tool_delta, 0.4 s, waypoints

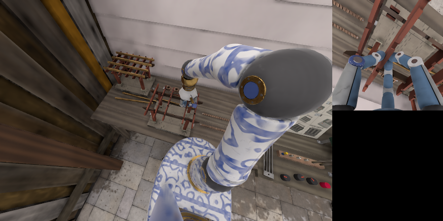R 120 567 361, 8 100 -3, -95 9 29, 5, tips 0 -14 147, 7 6 145, -6 5 146. Base. Camera 825, 0 87 49, 100 0 0

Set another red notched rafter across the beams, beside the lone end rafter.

R500501506500500500495t500507496i494496497m507494496 B500500500
